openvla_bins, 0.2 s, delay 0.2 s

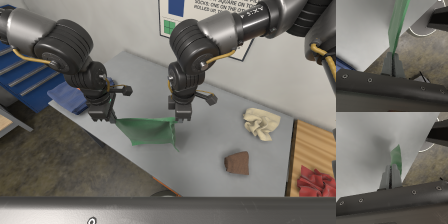R 46 26 526, 0 58 81, 0 81 -58, 3. L -205 27 527, 0 58 82, 0 82 -58, 4. Base. Head 0 54. Camera 1560, 0 -58 -81

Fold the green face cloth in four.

128 128 128 128 128 128 0 128 128 128 128 128 128 16 128 128 128 128 128
